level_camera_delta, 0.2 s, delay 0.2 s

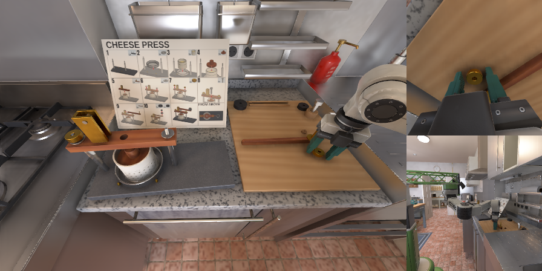R 371 381 275, 0 100 0, -87 0 49, 44. Base. Head -14 48. Camera 410, 0 74 67, 100 0 0

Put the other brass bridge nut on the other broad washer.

R500500500500500500477 B500500500
